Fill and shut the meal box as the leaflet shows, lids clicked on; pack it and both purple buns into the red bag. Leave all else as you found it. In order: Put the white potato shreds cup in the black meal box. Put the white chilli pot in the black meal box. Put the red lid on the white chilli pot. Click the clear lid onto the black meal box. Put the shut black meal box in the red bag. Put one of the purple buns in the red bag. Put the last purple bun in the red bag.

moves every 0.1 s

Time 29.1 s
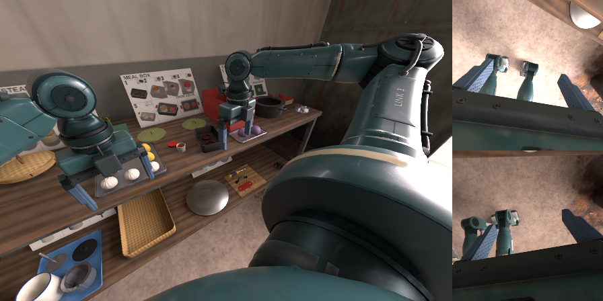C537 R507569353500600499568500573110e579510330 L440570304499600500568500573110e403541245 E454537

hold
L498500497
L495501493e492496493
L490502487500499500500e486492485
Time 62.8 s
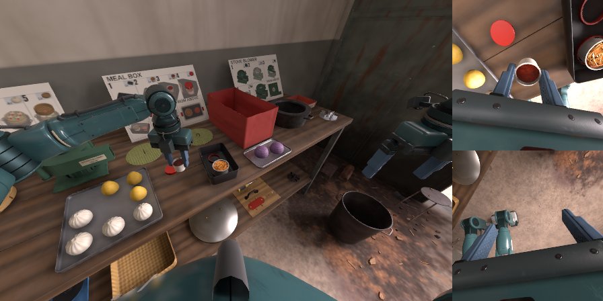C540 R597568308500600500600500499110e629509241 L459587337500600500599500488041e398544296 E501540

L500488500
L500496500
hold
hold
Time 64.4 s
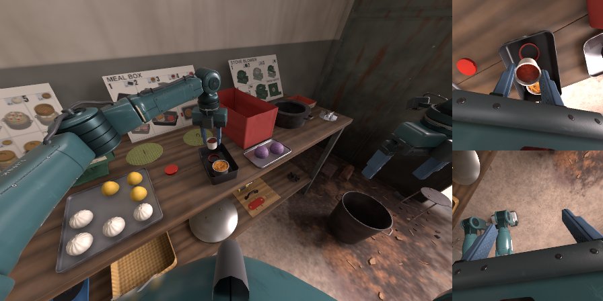C540 R597568308500600500600500499110e629509241 L485584362500600499599500488041e432540310 E501540

L504500504
L501500501
hold
hold
L499505500
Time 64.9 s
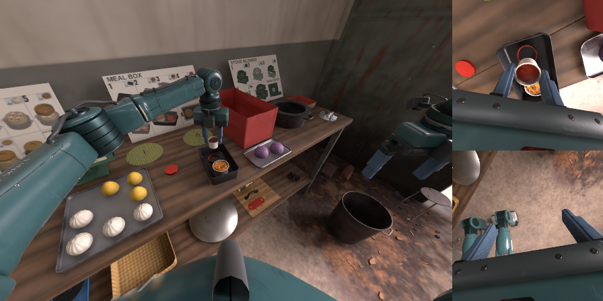C540 R597568308500600500600500499110e629509241 L486584363500600500599500488041e433539311 E501540

L499511500500500499500
L499520501
L500526501e498511499
L500529500e498510499
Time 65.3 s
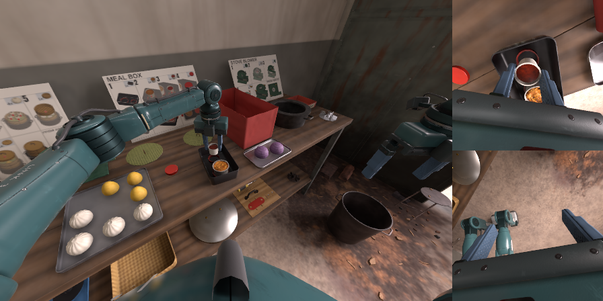C540 R597568308500600500600500499110e629509240 L486594363500600500599500488041e433543310 E501540

L500526500
L500520500
L500514500
L500509500
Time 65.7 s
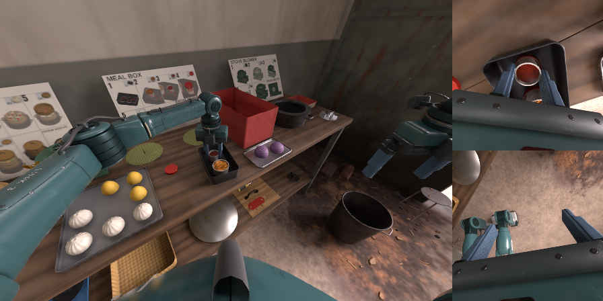C540 R597568308500600500600500499110e629509240 L485602363500600500599500488041e432547310 E501540

L500505500
L500502500
hold
hold
L500502500500500500514
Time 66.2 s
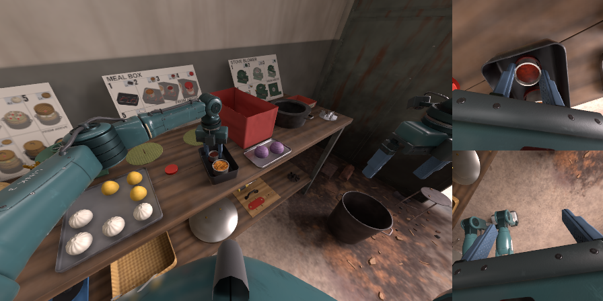C540 R597568308500600500600500499110e629509241 L485602363500600500599500488041e433547310 E501540

L500502500500500500510
hold
hold
L500500500
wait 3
L500496500
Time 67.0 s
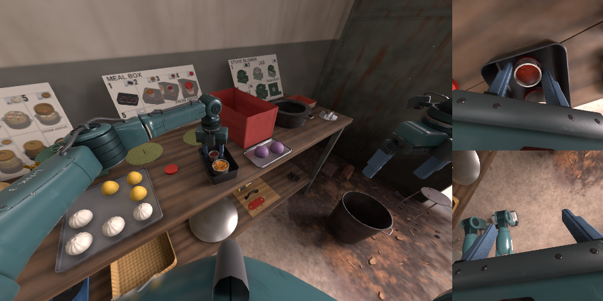C540 R597568308500600500600500499110e629509240 L485603363500600500599500488051e433548310 E501540

L500491500
L499484500
L497480499500499500500
L492477497500498500500
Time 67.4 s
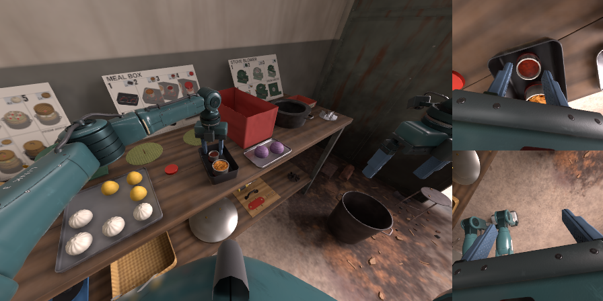C540 R597568308500600500600500499110e629509240 L485596363500600500599500489051e432545310 E501540

L486477495500497500500
L477481492500496500500
L468487490500494500500
L460493488499493500500e461498488
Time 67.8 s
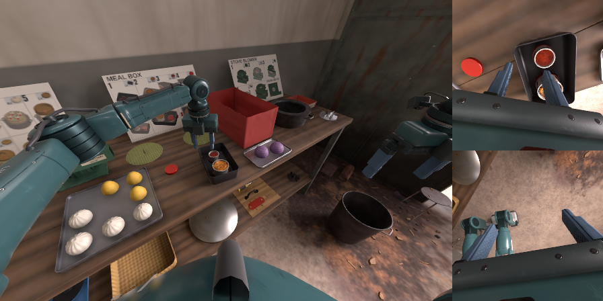C540 R597568308500600500600500499110e629509240 L475588359500600501600500496051e421542308 E501540

L456498485499492500500e459499485
L454500484499491500500e457500481
L456501486500492500500
L462500488500493501500
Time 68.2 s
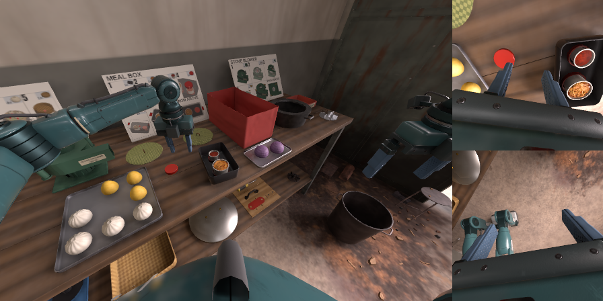C540 R597567308500600500600500499110e629509240 L455587353500600501600500508051e403542300 E501540

L471499490499494500500
L479501493499496500500
L487501496
L494500498
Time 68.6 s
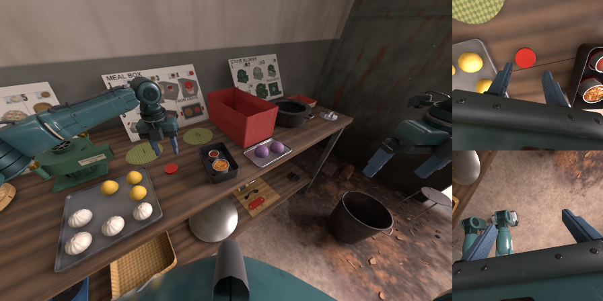C540 R597567308500600500600500499110e629509240 L446587349500600500599500514051e395542295 E501540

hold
L500500500500499500500
hold
hold
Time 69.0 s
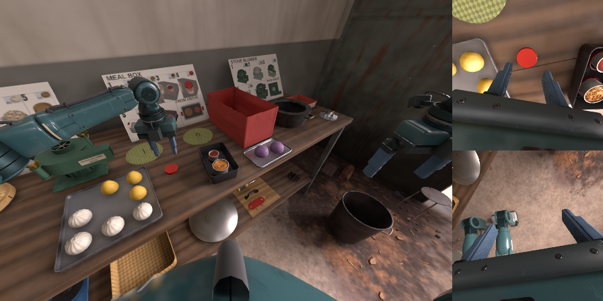C540 R597567308500600500600500499110e629509240 L445587349500600500599500515051e395542294 E501540

L500504500500500500514
L500509499
L500516498
L500523498
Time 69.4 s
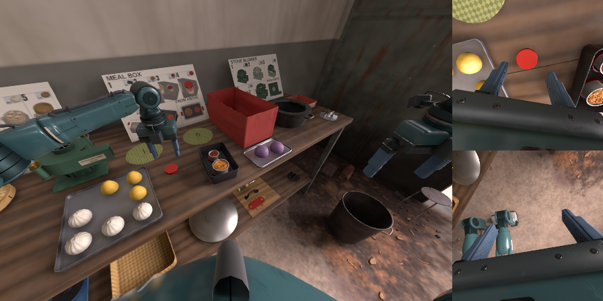C540 R597567308500600500600500499110e629509240 L445591349500600500599500515065e395544294 E501540

L500527499499500501500
L500529499
L501524500
L500518500e499503498
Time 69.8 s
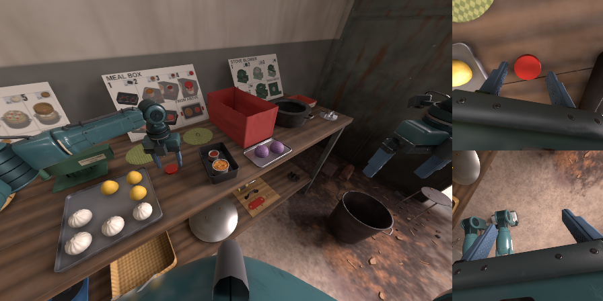C540 R597567308500600500600500499110e629509240 L445602348499600499599501515065e395549294 E501540

L500512500e500502499
L499506500e500503499
Le499501499
hold
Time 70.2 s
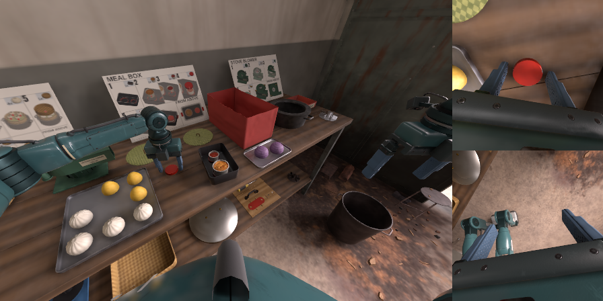C540 R597568308500600500600500499110e629509240 L445607348499600499599501515065e395550293 E501540

hold
hold
L500500500500500500473
hold
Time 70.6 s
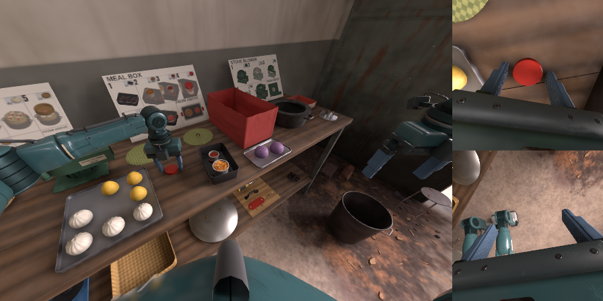C540 R597568308500600500600500499110e629509240 L445606348499600499599501515059e395550293 E501540

hold
hold
hold
hold
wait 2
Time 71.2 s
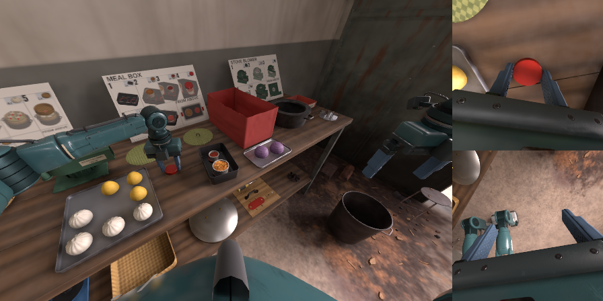C540 R597568308500600500600500499110e629509240 L445606348499600499599501515047e395550293 E501540

L500494500
L500487500
L500477500
L500470500
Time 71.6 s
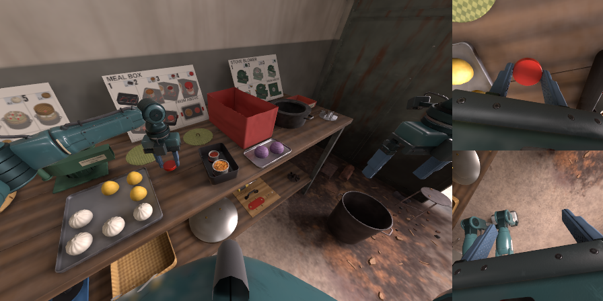C540 R597568308500600500600500499110e629509240 L445599348500600500599500515047e395548294 E501540

L500468500
L500469500
L501475500
L500484500
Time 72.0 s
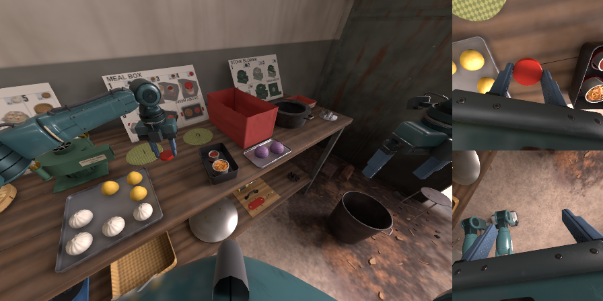C540 R597568308500600500600500499110e629509241 L445587348500600500599501515047e395543294 E501540

L500493500
L500498500
hold
hold
L505500502
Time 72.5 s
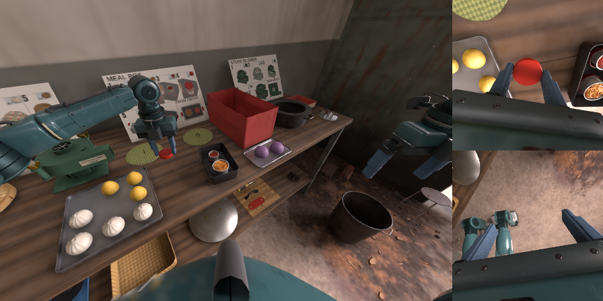C540 R597568308500600500600500499110e629509240 L445586348499600499599501515047e395542295 E501540

L511500505
L520500509
L529501513e523496515
L539500516
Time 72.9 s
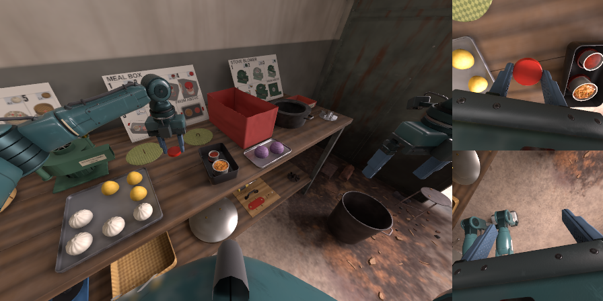C540 R597568308500600500600500499110e629509241 L454586352499600499599501515047e402542300 E501540

L545499519501500500500
L548500520
L547500520
L540500518
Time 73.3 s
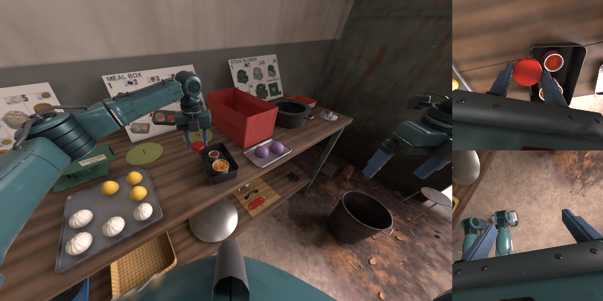C540 R597568308500600500600500499110e629509240 L474586361499600499599501515047e422541308 E501540

L533500515501500499500
L523500510
L514500506
L506500503
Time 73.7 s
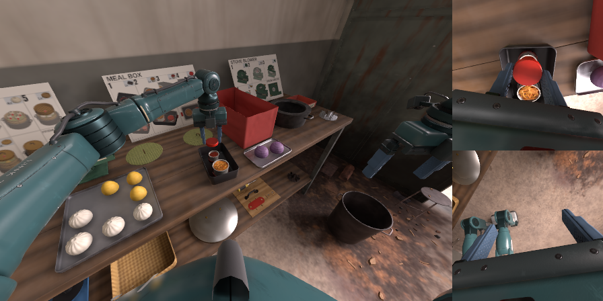C540 R597568308500600500600500499110e629509240 L485586366500600500599500515047e435540311 E501540

L502500501
hold
hold
L500503498
L500508496
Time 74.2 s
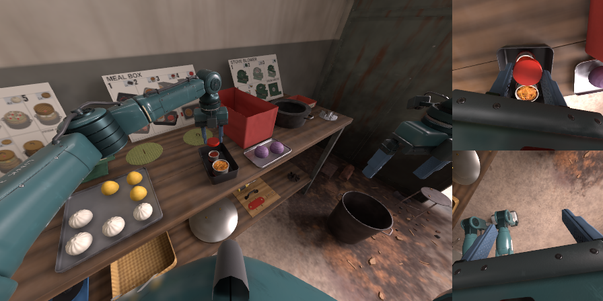C540 R597568308500600500600500499110e629509240 L485586366500600500599500515047e435540311 E501540

L500516495e494505499
L500522494
L500524496
L500523499
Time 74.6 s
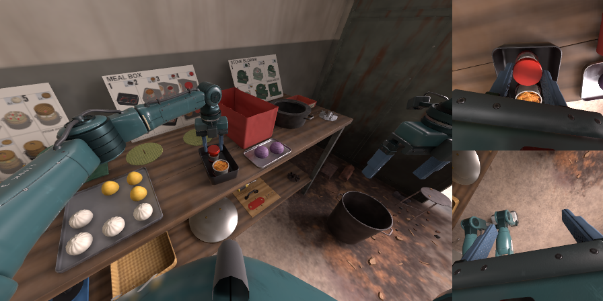C540 R597568308500600500600500499110e629509241 L485595364500600500599500515047e433544310 E501540

L500518500
L500513500
L500510500
L500512500
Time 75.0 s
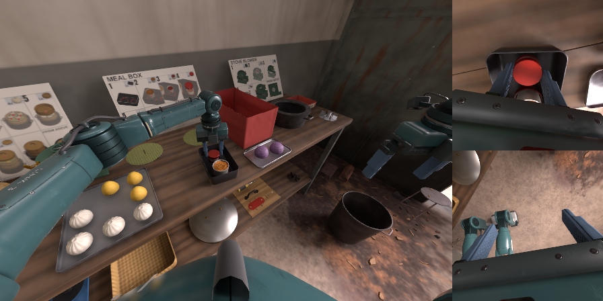C540 R597568308500600500600500499110e629509241 L485600364500600500599500515047e433547311 E501540

L500513500
L500514500
hold
hold
L499510500
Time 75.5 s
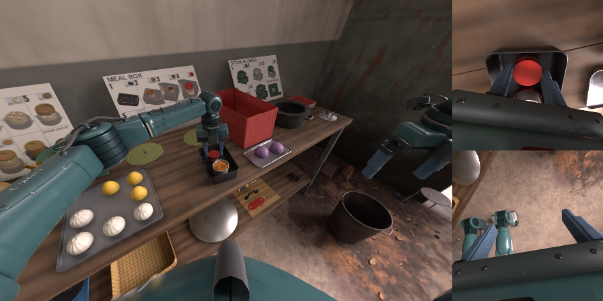C540 R597568308500600500600500499110e629509241 L486600364500600501599500515047e433547311 E501540

L499506500
L499500500
L499493499
L500489499
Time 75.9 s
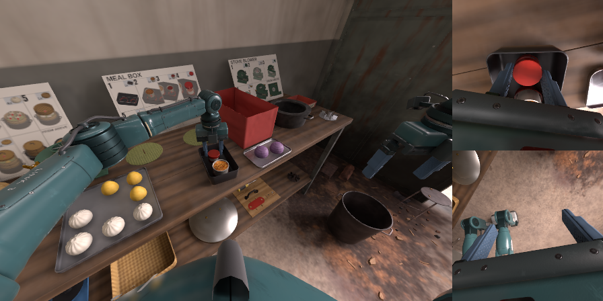C540 R597568308500600500600500499110e629509240 L485599363500600500599500515047e433547310 E501540

L501489500
hold
hold
hold
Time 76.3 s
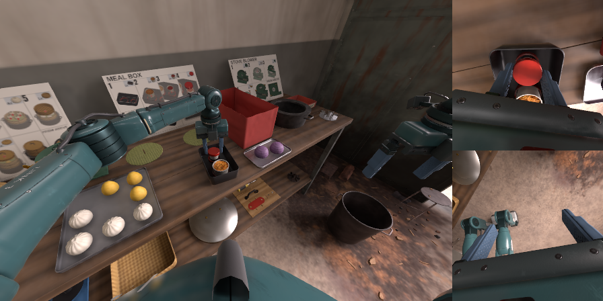C540 R597568308500600500600500499110e629509240 L486597364500600500599500515047e433546310 E501540

L500503500
L500507500
L499509500
L500508500
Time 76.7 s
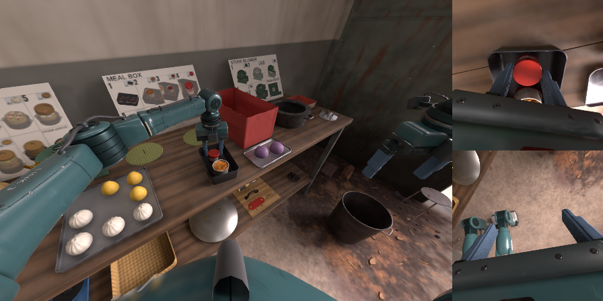C540 R597568308500600500600500499110e629509240 L485599364500600500599500515047e433547310 E501540

L500505500
hold
hold
L500501500500500500515
L500501500500500500509
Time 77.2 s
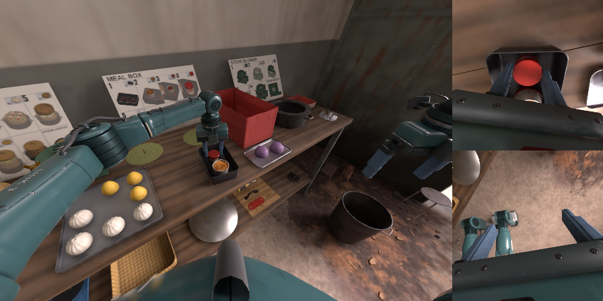C540 R597568308500600500600500499110e629509241 L485600364500600500599500515051e433547310 E501540

hold
hold
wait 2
L500495500
L499490500
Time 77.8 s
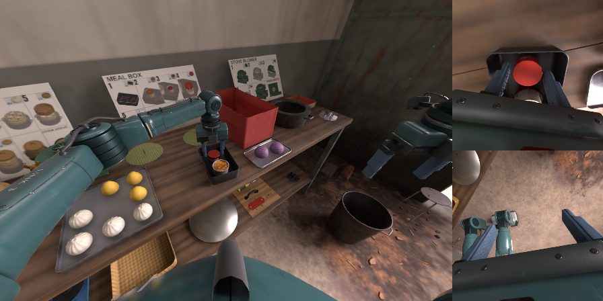C540 R597568308500600500600500499110e629509240 L485600363500600500599500515056e433547310 E501540

L497484499
L494479498e493487500
L487476495
L478476492
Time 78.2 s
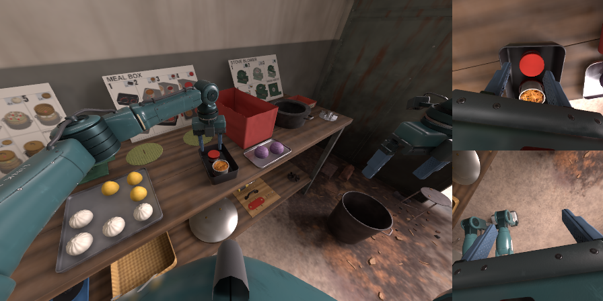C540 R597568308500600500600500499110e629509241 L482591362500600500599500515056e429543310 E501540

L468479489500499500500
L460483486
L455486484499499500500
L452488483499499500500e457494482
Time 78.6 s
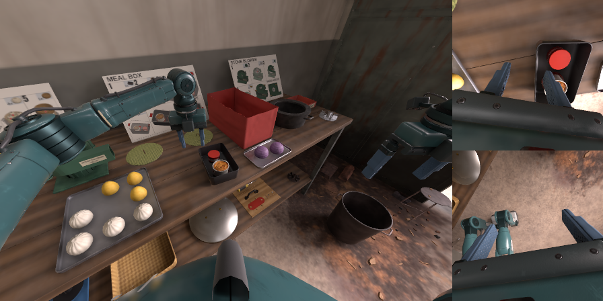C540 R597568308500600500600500499110e629509241 L466583356500600500599500516056e412541305 E501540

L451489483499498500500
L451489483
L451489483
L451489483500499501500
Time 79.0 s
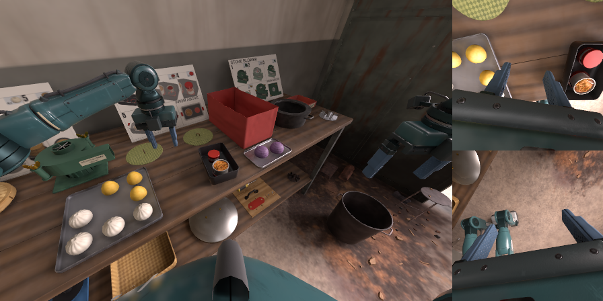C540 R597568308500600500600500499110e629509240 L444578348501600500598499518056e395539294 E501540

L451489483500498501500
L452489483
L451490483499499500500
L450492483e475495467
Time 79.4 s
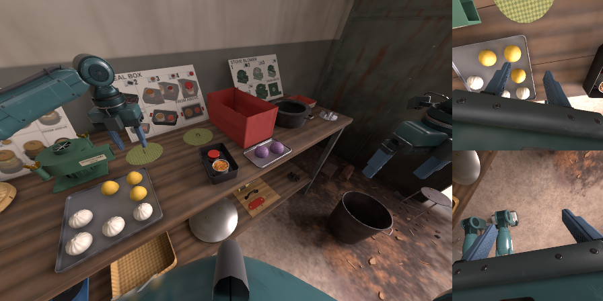C540 R597568308500600500600500499110e629509240 L422573340500600500598500520056e382538281 E501540

L451495483500499500500
L451497483500498500500
L451499483
L450500483500498500500
